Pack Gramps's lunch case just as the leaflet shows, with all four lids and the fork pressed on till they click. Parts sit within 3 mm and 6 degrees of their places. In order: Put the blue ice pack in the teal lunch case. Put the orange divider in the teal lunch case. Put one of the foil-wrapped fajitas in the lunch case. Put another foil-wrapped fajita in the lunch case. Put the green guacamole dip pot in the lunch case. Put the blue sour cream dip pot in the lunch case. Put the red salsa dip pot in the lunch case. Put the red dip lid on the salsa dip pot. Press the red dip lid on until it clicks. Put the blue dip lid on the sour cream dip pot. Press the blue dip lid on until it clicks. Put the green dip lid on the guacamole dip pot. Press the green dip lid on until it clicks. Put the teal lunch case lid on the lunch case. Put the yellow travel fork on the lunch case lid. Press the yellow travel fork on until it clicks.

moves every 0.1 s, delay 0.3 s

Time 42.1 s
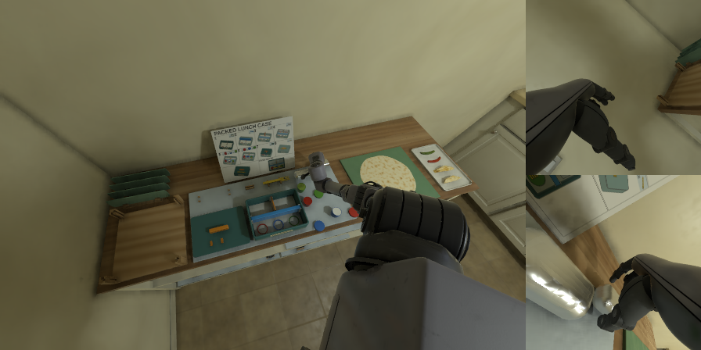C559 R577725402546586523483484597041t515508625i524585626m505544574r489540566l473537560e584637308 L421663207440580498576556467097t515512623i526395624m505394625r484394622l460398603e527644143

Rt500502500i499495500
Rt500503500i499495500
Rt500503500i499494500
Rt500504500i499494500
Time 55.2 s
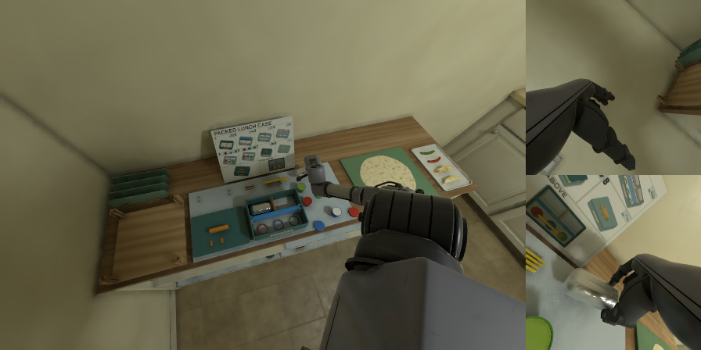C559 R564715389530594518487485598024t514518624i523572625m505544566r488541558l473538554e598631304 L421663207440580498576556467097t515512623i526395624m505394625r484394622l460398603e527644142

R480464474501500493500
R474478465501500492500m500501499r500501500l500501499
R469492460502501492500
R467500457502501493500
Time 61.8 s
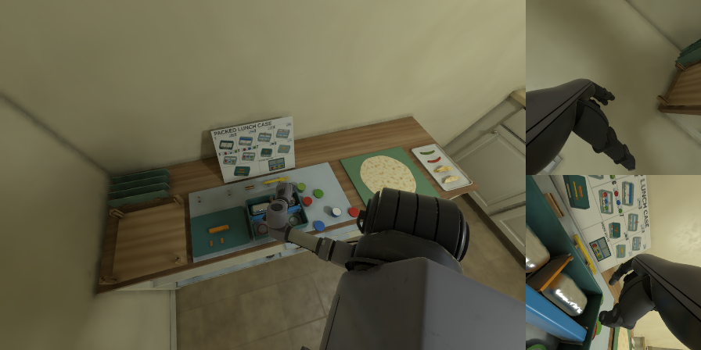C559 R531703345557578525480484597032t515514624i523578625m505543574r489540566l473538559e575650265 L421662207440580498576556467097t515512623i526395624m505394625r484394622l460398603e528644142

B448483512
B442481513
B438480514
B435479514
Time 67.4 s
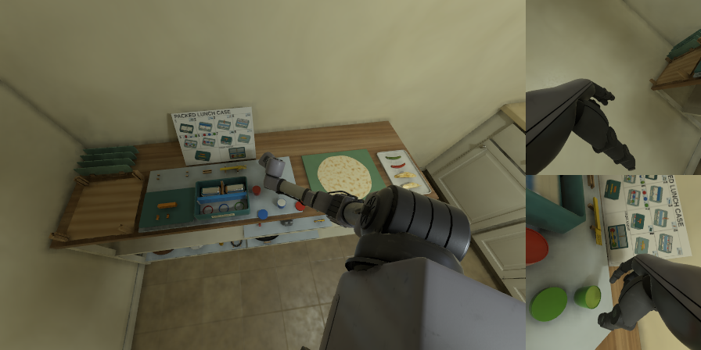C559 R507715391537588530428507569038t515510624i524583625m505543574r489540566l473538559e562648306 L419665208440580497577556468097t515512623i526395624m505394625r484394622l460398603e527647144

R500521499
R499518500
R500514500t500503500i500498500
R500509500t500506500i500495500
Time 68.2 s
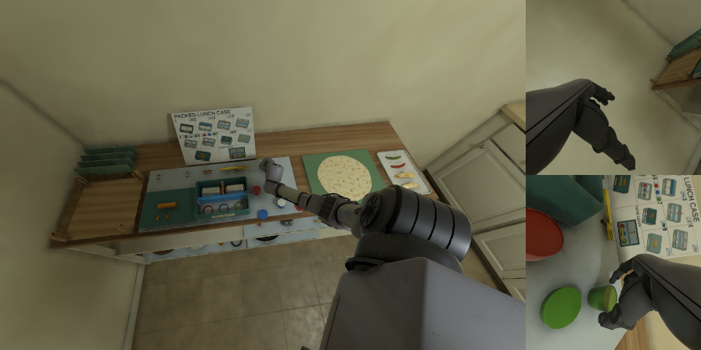C559 R507726391537588530428507569035t515513624i524581625m505543574r489540566l473538559e555649305 L419665208440580497577556468097t515512623i526395624m505394625r484394622l460398603e527647144

Rt500503500i500496500
Rt500504500i500496500
Rt500499500i500499500
Rt500505499i500496499m500500499
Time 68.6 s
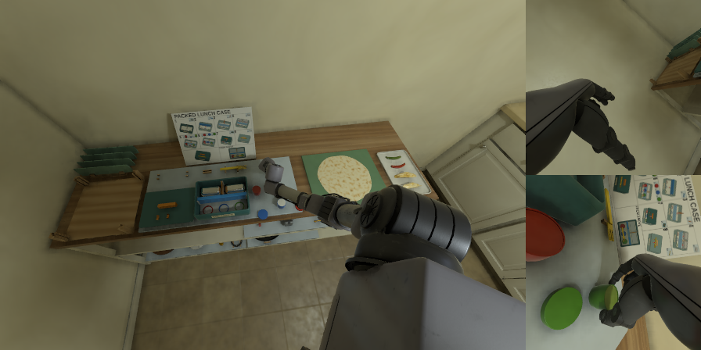C559 R507726391537588530428507569028t515516624i523575625m505543574r489540566l473538559e555649305 L419665208440580497577556468097t515512623i526395624m505394625r484394622l460398603e527647144

Rt500511498i499491498m500500497r500500497l500500498
Rt501515497i499487497
Rm500500497r500500497l500500497
R500498500t502514498i499486497m500500497r500500497
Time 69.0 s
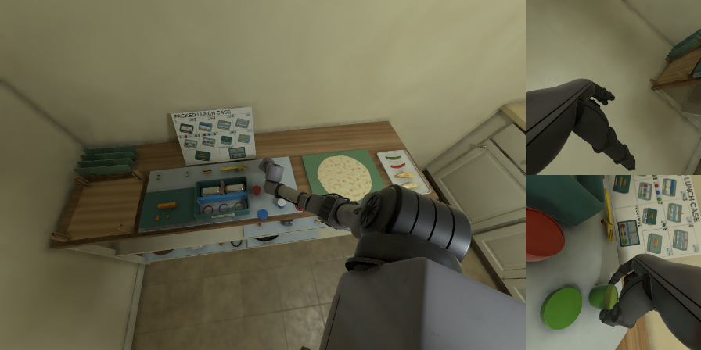C559 R507726391537588530428507569027t515517624i523574625m505543574r489540566l473538559e555649305 L419665208440580497577556468097t515512623i526395624m505394625r484394622l460398603e527647144

R500488500500499500500m500500497l500500498
R500475500500498500500m500500497r500500497l500500498
R498462498500495500500m500500497r500501497l500500498
R495455493500493500500
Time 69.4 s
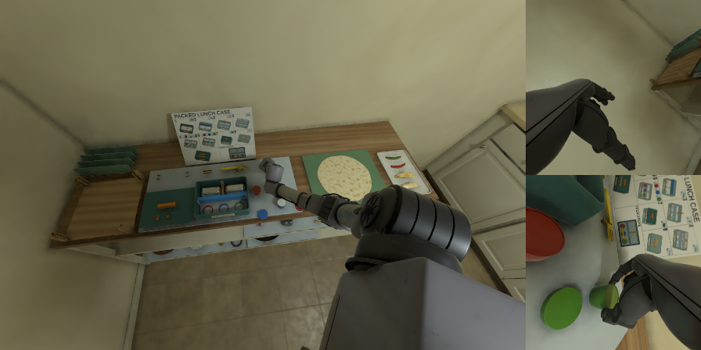C559 R507726391537588530428507569024t514519624i523573625m505543570r489540562l473538556e555649305 L419665208440580497577556468097t515512623i526395624m505394625r484394622l460398603e527647144

R488456485500492500500t503513498m500500497r500501497l500501498
R481461477500492500500
R474477468500492500500
R470490462500492500500t503514498m500501498r500501499l500501498
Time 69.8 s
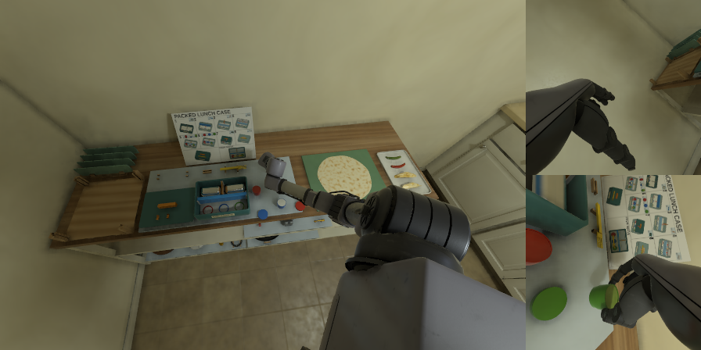C559 R506711390535588533424506564024t514519624i523573625m505544567r488541558l473538554e565647306 L419665208440580497577556468097t515512623i526395624m505394625r484394622l460398603e527647144

R467498459500492501500
R466499459500493501500
R467500460500493500500
R466500460500492500500
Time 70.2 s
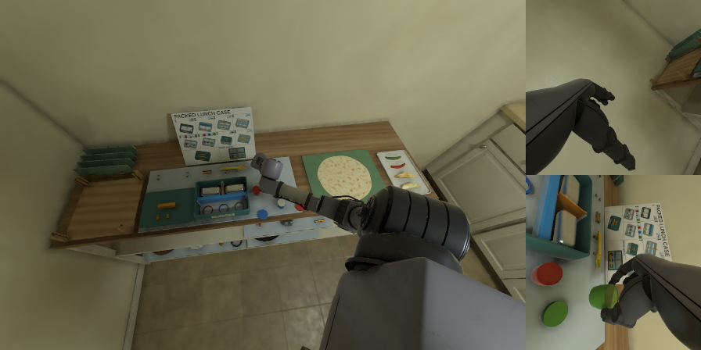C559 R496700378531588537417506555024t515519624i523573625m505544564r488542556l473539552e566649300 L419665208440580497577556468097t515512623i526395624m505394625r484394622l460398603e527647144

R468500461500492501500
R468501460500492501500
R468506461500492501500
R471512465500493501500
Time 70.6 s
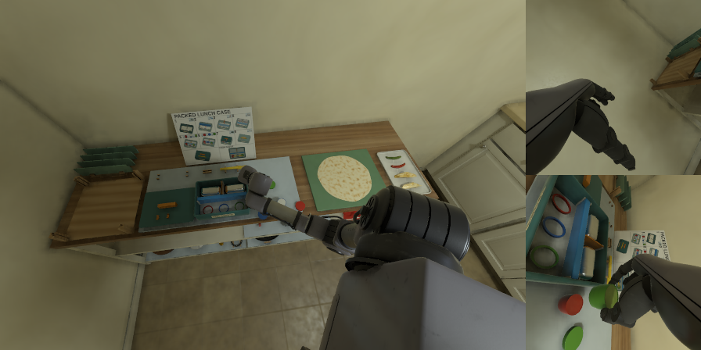C559 R481700361526588541411505545025t515519624i523573625m505545563r488542556l472540551e556655284 L419665208440580497577556468097t515512623i526395624m505394625r484394622l460398603e527647145

R482521478500495500500
R492529490500497500500
R499529498
R500524499
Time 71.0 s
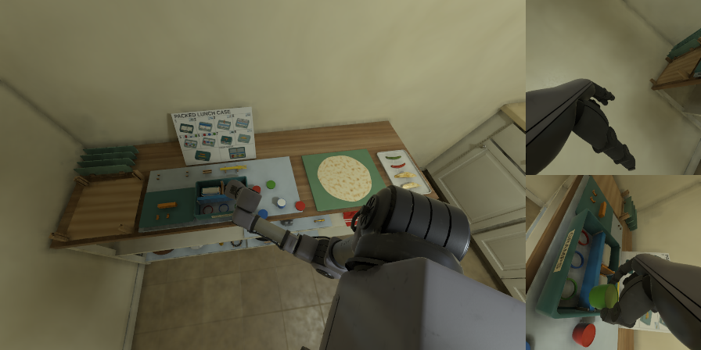C559 R468702345520588544406504535025t515519624i523573625m505545563r488542556l472540551e546656270 L419665208440580497577556468097t515512623i526395624m505394625r484394622l460398603e527647145

R500514500
hold
hold
hold
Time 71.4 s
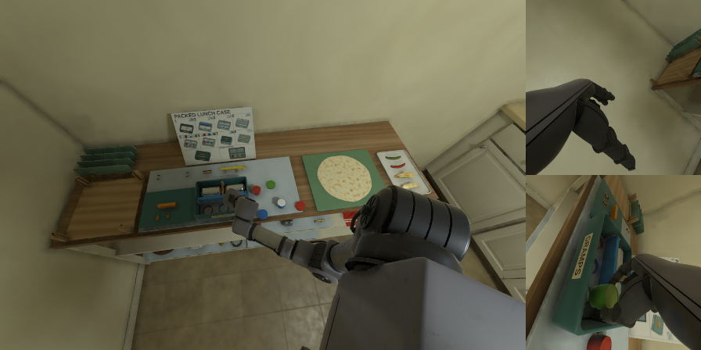C559 R466714342519588544406504532025t515519624i523573625m505545563r488542556l472540551e544656268 L419665208440580497577556468097t515512623i526395624m505394625r484394622l460398603e527647144

R501500500
R501502500
R501504500
R501505500499499500500
R501505500
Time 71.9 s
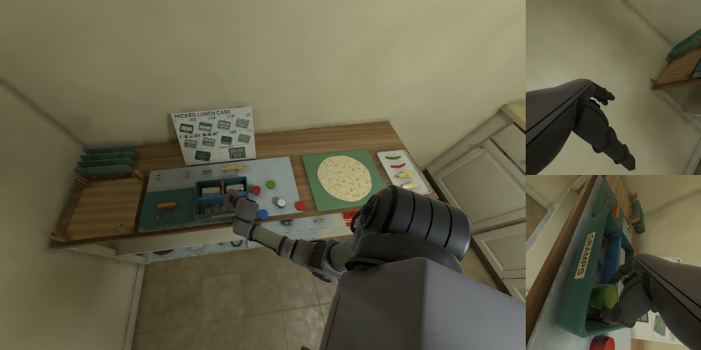C559 R466715342519588544406504532025t515519624i523573625m505545563r488542556l472540551e544656269 L419665208440580497577556468097t515512623i526395624m505394625r484394622l460398603e527647144

R501505499
R500505499
R500505500
R500505500
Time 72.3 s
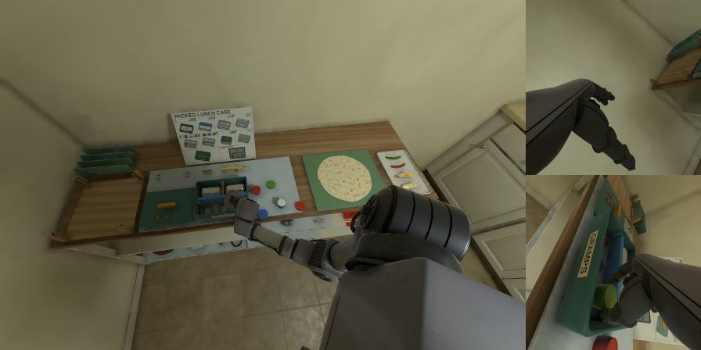C559 R466717342519588543405504532025t515519624i523573625m505545563r488542556l472540551e544656269 L419665208440580497577556468097t515512623i526395624m505394625r484394622l460398603e527647144

R500505500
R500505500
R500505500
R500506500
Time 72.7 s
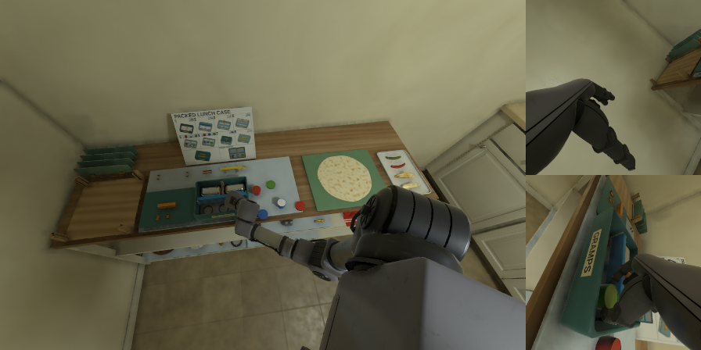C559 R467719342519588544405504532025t515519624i523573625m505545563r488542556l472540551e544656269 L419665208440580497577556468097t515512623i526395624m505394625r484394622l460398603e527647144

R500505500
R499504500
R500503500
hold
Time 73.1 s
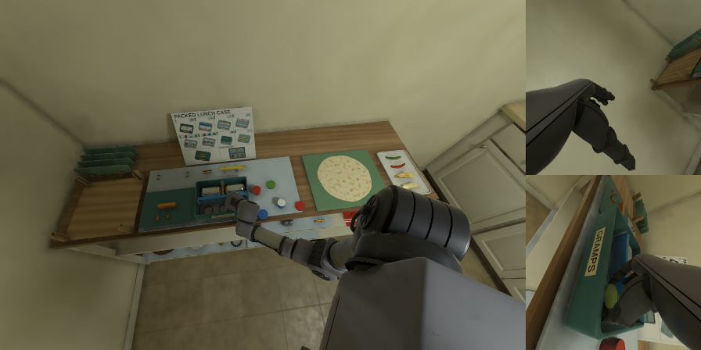C559 R467722342519588543405504532025t515519624i523573625m505545563r488542556l472540551e544656270 L419665208440580497577556468097t515512623i526395624m505394625r484394622l460398603e527647144

hold
Rt501507499i499493499
R500500500t500499500i500499500
Ri500501500
hold
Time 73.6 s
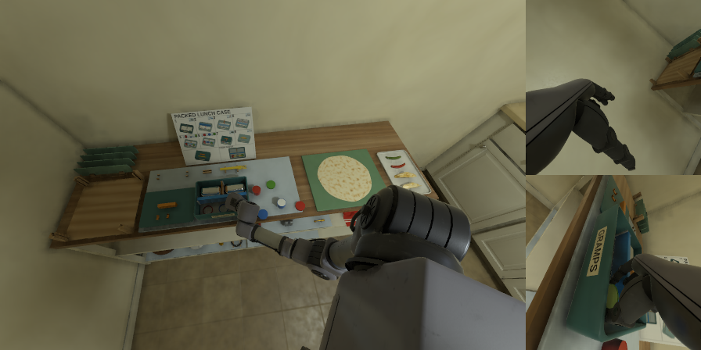C559 R466723342519588544405504532026t515518624i523574625m505545563r488542556l472540551e543656270 L419665208440580497577556468097t515512623i526395624m505394625r484394622l460398603e527647144

Rt501500500i500501500
Rt500499500i500501500
Rt500496500i500504500
Ri500503500
R500498500m500499503r500499502l500499502
R500488500t500499500m500500506r500499505l500499504
R500478500i500501500m500500506r500497506l500499505
R500471500m500500506r500498506l500499505
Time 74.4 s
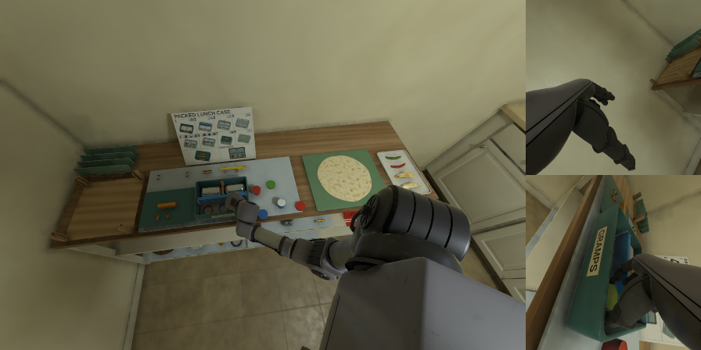C559 R466723342519588543405504532032t515514624i523578625m505544563r488542556l472540551e543656270 L419665208440580497577556468097t515512623i526395624m505394625r484394622l460398603e527647144

R503469500t500499500i500502500m500499505r500499505l500499504
R517473501501502501500t500497500i500504500m500499504l500499503
R534481502501504502500r500501502l500500502
R548490503501505503500
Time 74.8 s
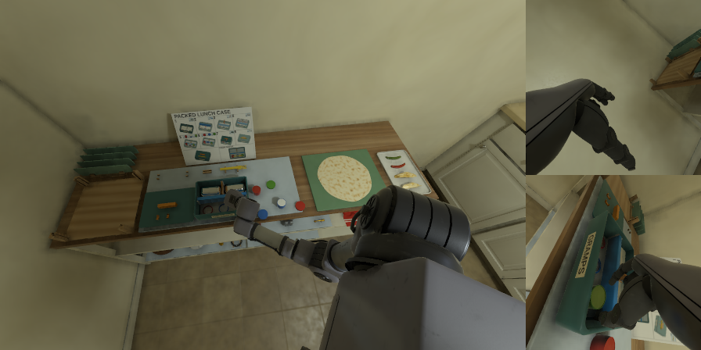C559 R466713342518588544405504532033t515513624i523579625m505544571r489539563l473538557e545656269 L419665208440580497577556468097t515512623i526395624m505394625r484394622l460398603e527647144

R553497504501505503500r500500501
R554500504501505503500
R553500503501505503500m500501501
R553501503502505503500
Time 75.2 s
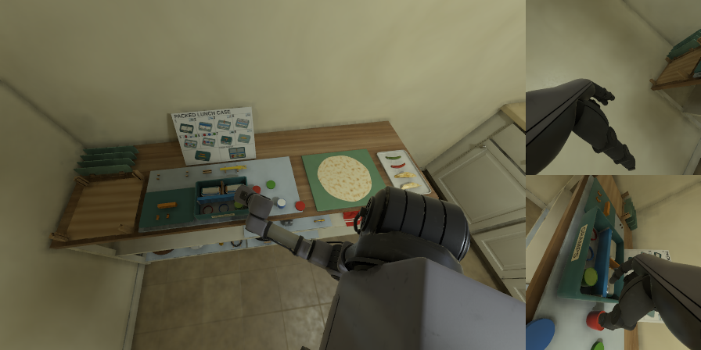C559 R481706343517588544407500537037t515511624i524582625m505543574r489540566l473538559e557656267 L419665208440580497577556468097t515512623i526395624m505394625r484394622l460398603e527647144

R554502503502505503500
R552506503502505503500
R546511503501504503500
R530518502501503502500
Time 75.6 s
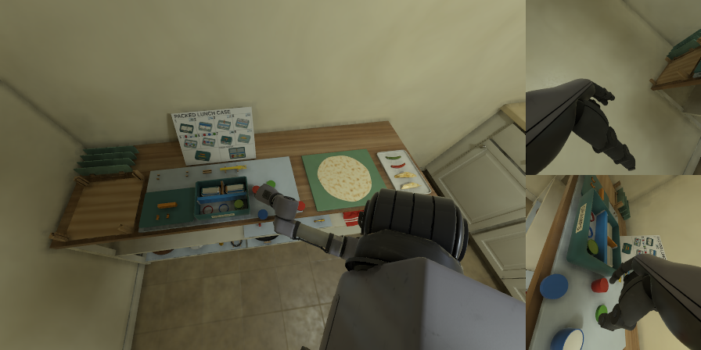C559 R504706344517588544410495543038t514510624i524582625m505544574r489540566l473538560e581650270 L419665208440580497577556468097t515512623i526395624m505394625r484394622l460398603e527647144

R513521501
R502515499
R501505500
hold
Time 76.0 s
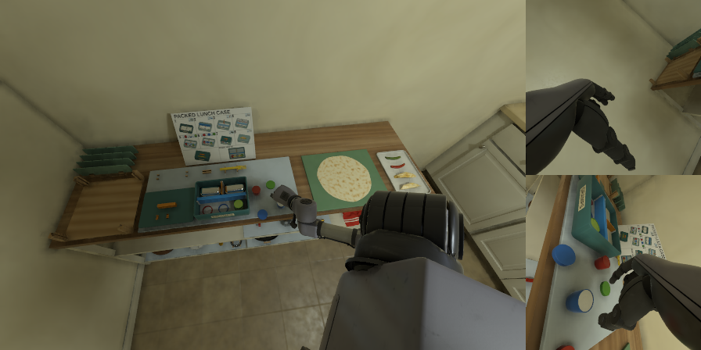C559 R520712345516588545413491548038t514510624i524582625m505544575r489540566l473538560e598641274 L420665208440580497577556468097t515512623i526395624m505394625r484394622l460398603e527646144

hold
hold
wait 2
R499500501
hold
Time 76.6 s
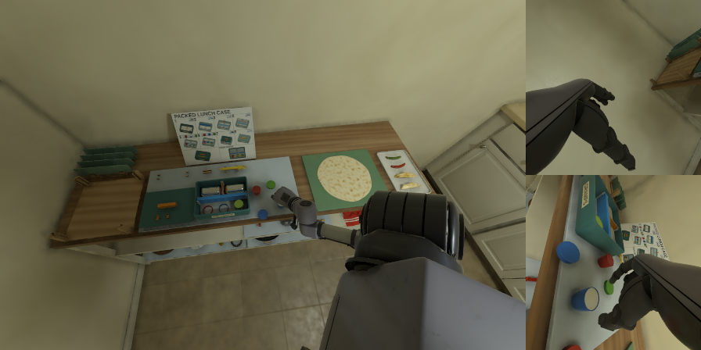C559 R521714345516588545413491548038t514510624i524582625m505544575r489540566l473538560e598641274 L419665208440580497577556468097t515512623i526395624m505394625r484394622l460398603e527647144

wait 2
R500506500
R500513499500500501500
R500519499
R500521500499500500500
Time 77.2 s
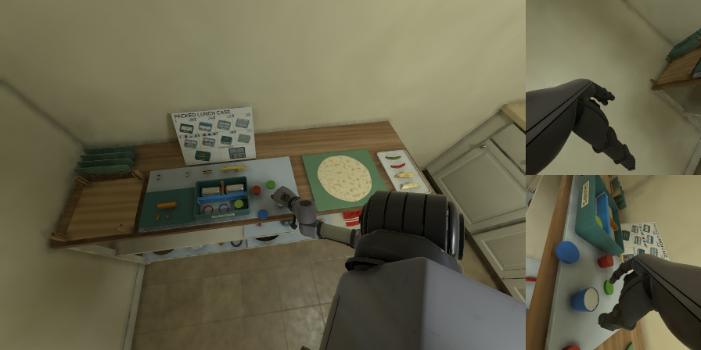C559 R520714345516588545413491548038t514510624i524582625m505544575r489540566l473538560e597641274 L419665208440580497577556468097t515512623i526395624m505394625r484394622l460398603e527647144

R500519500
R500515500t501501500i500498500
R501509500t500504500i499495500
R500504500t500504500
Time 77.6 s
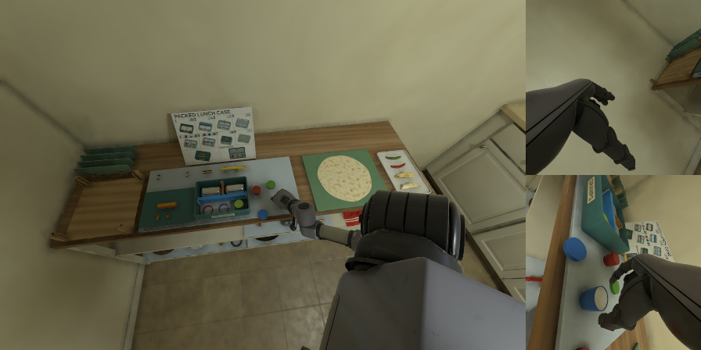C559 R520721345515588545413491548038t514510624i524582625m505544575r489540566l473538560e594643274 L419665208440580497577556468097t515512623i526395624m505394625r484394622l460398603e527647144

Rt500504500i499495500
Rt500503500i499496500
Rt500503500i499495500
Rt500503500i500496500
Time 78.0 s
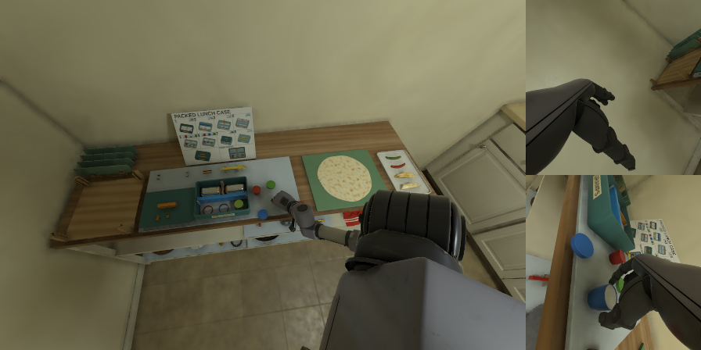C559 R520726345516588544413491548033t515513624i523578625m505544575r489540566l473538560e592644275 L419665208440580497577556468097t515512623i526395624m505394625r484394622l460398603e527647144

Rt500504500i499496500
Rt500501500i500499500
Rt501506499i500495499m500500499r500500499l500500499
Rt501511499i499490498m500500497r500500497l500500497
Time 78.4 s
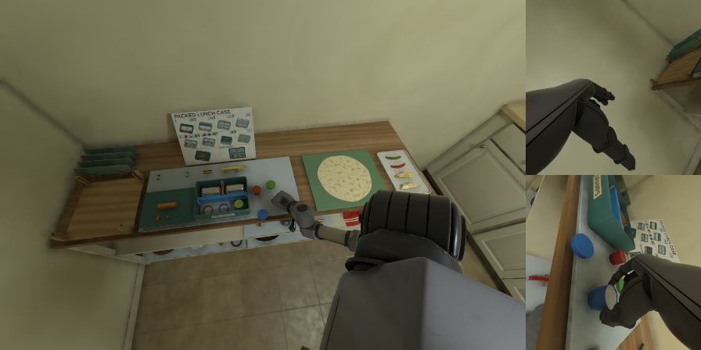C559 R520726345515588544413491548027t515516624i523573626m505544575r489540566l473538560e592644275 L419665208440580497577556468097t515512623i526395624m505394625r484394622l460398603e527647144

Rt501514498i499486497
Rm500500497r500500497
R500498500t502515497i499485496m500500497r500500497l500500498
R500487500500499500500m500500497l500500498
R500475500500497500500m500500497r500500497l500500498
R497462500500495500500i499486497m500500497l500500498
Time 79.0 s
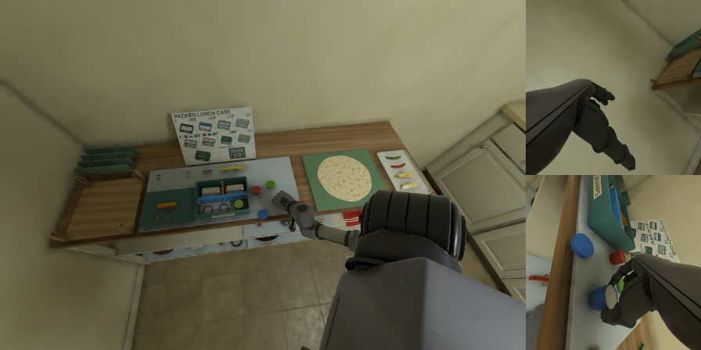C559 R520726345515588544413491548025t514518624i523571625m505544571r489540563l473538557e592644275 L419665208440580497577556468097t515512623i526395624m505394625r484394622l460398603e527647144

R492455499500492500500m500500497r500501497l500501498
R481455498501490500500
R471462497501490500500m500500497r500501498l500501498
R459475497500491500500
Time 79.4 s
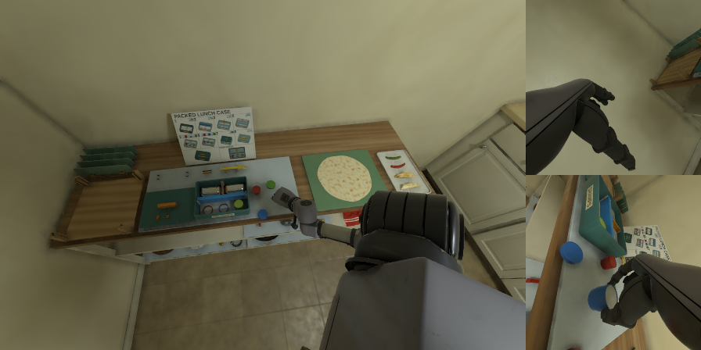C559 R519714345513588545410491543024t514518624i523571625m505544567r489540559l473538554e597641275 L419665208440580497577556468097t515512623i526395624m505394625r484394622l460398603e527647144

R452489496500491500500
R450497496500490500500m500501499r500501499l500501499
R449499496500490500500
R450499496500490500500
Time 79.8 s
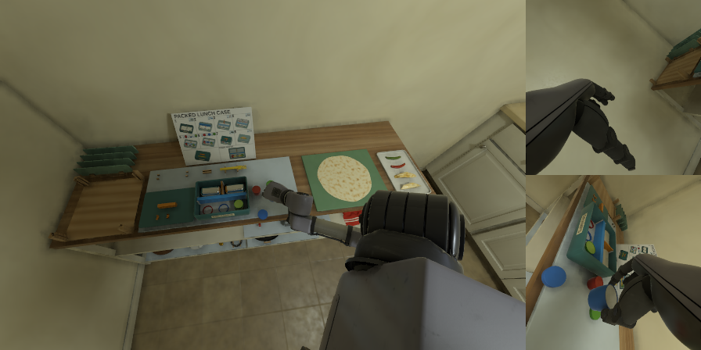C559 R506700344506588547405491530024t514518624i523572626m505544564r488541557l473539552e596642276 L419665208440580497577556468097t515512623i526395624m505394625r484394622l460398603e527647144

R449500495500490500500
R449500496500490500500
R450499496500490500500
R449499496500490500500
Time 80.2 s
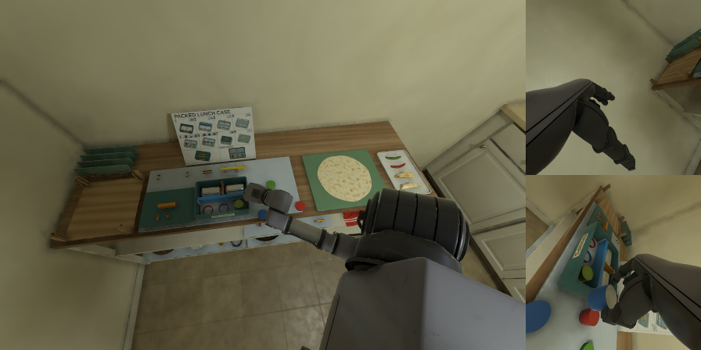C559 R484700342499588547402491516025t514518624i523572626m505545563r488542556l472540551e576652272 L419665208440580497576556468097t515512623i526395624m505394625r484394622l460398603e527647145

R449501496500490500500
R452505497500491500500
R455511496500491501500
R471521497500493501500
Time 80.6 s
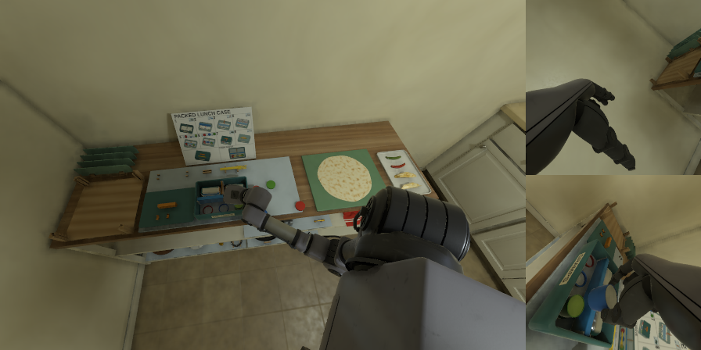C559 R462700340493588547400491501025t514518624i523572626m505545563r488542556l472540551e556656271 L419665208440580497576556468097t515512623i526395624m505394625r484394622l460398603e527647145

R488528499
R500529500500499500500
R501524500
R501514500
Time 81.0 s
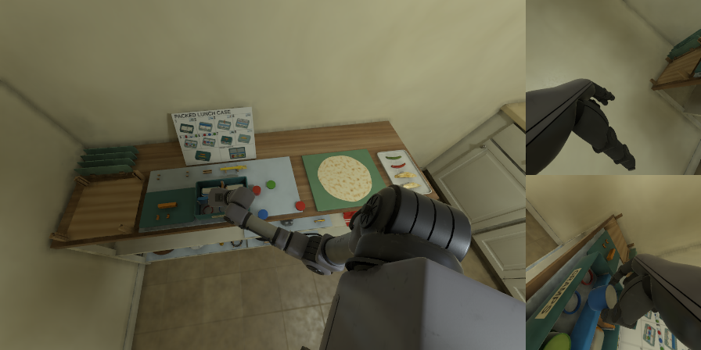C559 R446707339487588546401491490025t514518624i523572626m505545563r488542556l472540551e540656273 L419665208440580497576556468097t515512623i526395624m505394625r484394622l460398603e527647144

hold
hold
hold
R500501500
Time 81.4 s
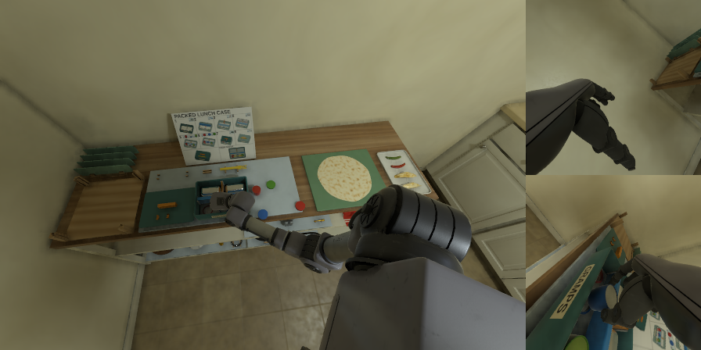C559 R446715339487588546401491490025t514518624i523572626m505545563r488542556l472540551e538655275 L419665208440580497577556468097t515512623i526395624m505394625r484394622l460398603e527647144

R500503500499500500500
R500505501
R500505501t504514498i499485496r500501500
R500505500500499499500
R499505500
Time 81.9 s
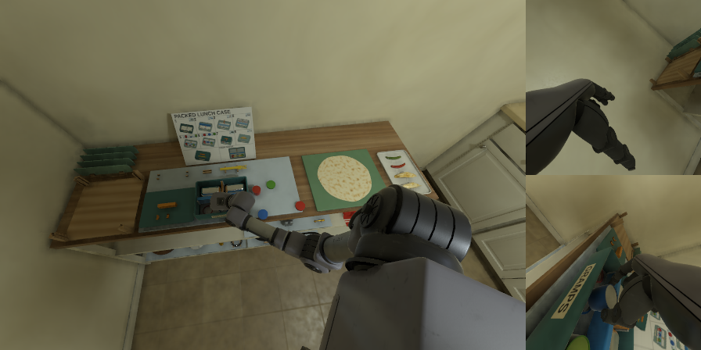C559 R446716339487588545401491490025t514518624i523572626m505545563r488542556l472540551e538655275 L419665208440580497577556468097t515512623i526395624m505394625r484394622l460398603e527647144

R499505500
R500505500
R501506500
R500505500t501515497
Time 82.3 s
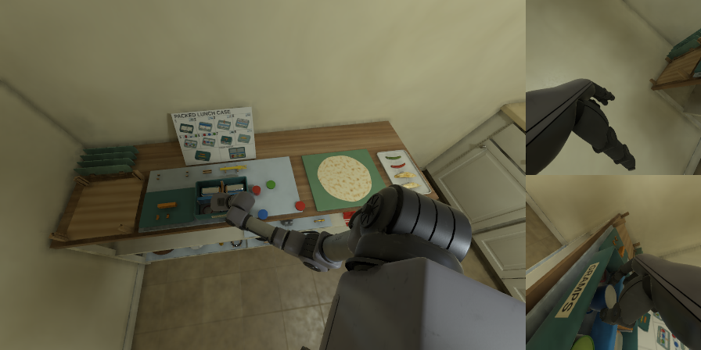C559 R446718339488588545401492489025t516518624i523571625m505545563r488543556l472540551e538655276 L419665208440580497577556468097t515512623i526395624m505394625r484394622l460398603e527647144

R500505500
R500506500
R500506500
R500505500
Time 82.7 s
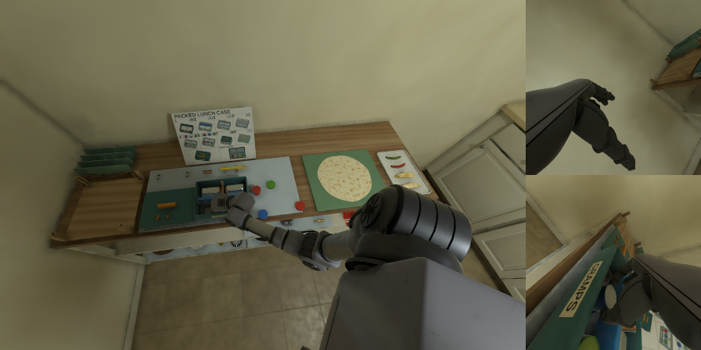C559 R446720339488588545401492489025t516518624i523571625m505545563r488543556l472540551e537655276 L419665208440580497577556468097t515512623i526395624m505394625r484394622l460398603e527647144

R500504500
hold
R500501500
hold
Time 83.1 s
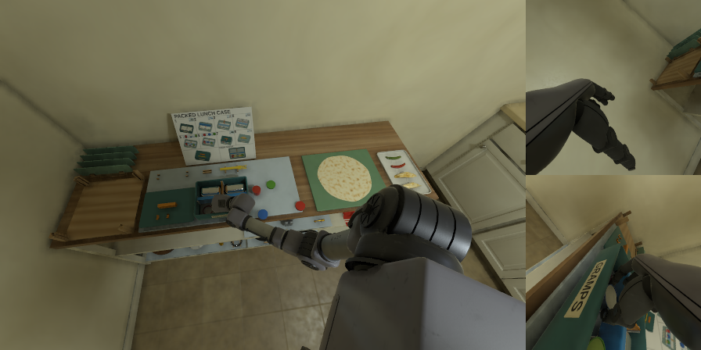C559 R446723339488589545401492489025t515518624i523571625m505545563r488543556l472540551e536655276 L419665208440580497577556468097t515512623i526395624m505394625r484394622l460398603e527647144

hold
Rt501508499i499493499
R500500500t501500500i500499500
Rt500499500i500501500
hold
Rt500499500i500501500
Ri500501500
Rt500496500i500504500
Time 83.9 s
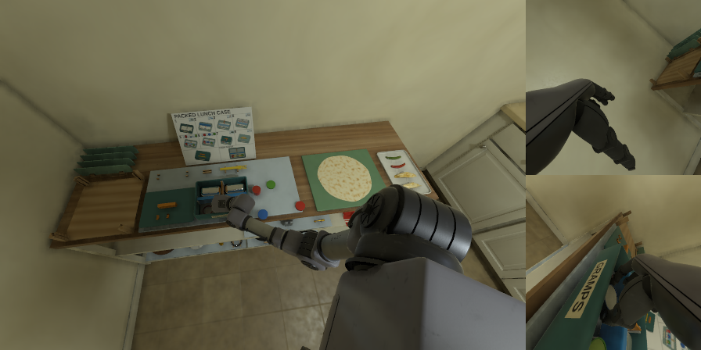C559 R446723339488588545401492489028t515516624i523572625m505545563r488543556l472540551e536655276 L419665208440580497577556468097t515512623i526395624m505394625r484394622l460398603e527647144

hold
Rt500498500i500504500m500499503r500499502l500499502
Rt500501500m500499507r500498506l500499504
R500498500i500502500m500498507r500497507l501498505
R500489500m500500506r500498506l500499505
R501479500m500500504r500499504l500499504
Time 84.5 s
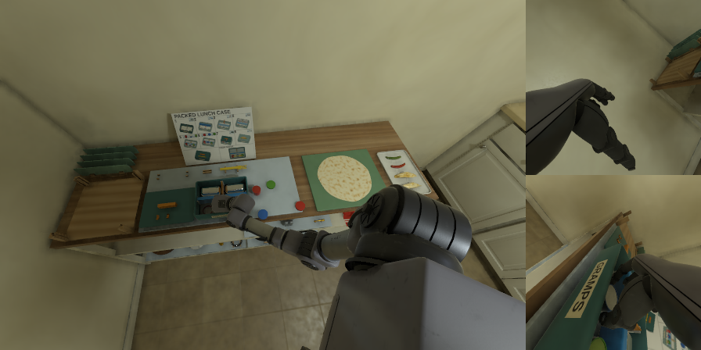C559 R446723339488588545401492489033t514512624i523577625m505545564r488543557l472540551e536655276 L419665208440580497577556468097t515512623i526395624m505394625r484394622l460398603e527647144

R501471501499498501500m500500503l500500503
R505469503499496501500t500498500i500502500m500500502
R517474511498491501500t500496500i500504500r500500501
R530481518497486501500
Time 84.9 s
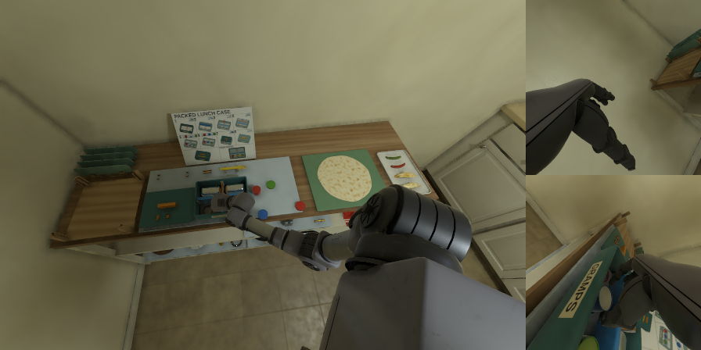C559 R446718339487588545401492489032t515514624i523578625m505544572r489540564l473538558e538655276 L419665208440580497577556468097t515512623i526395624m505394625r484394622l460398603e527647144

R538489524496482502500
R540496524496482502500i500501500
R542500525496482502500
R542501526495482501500
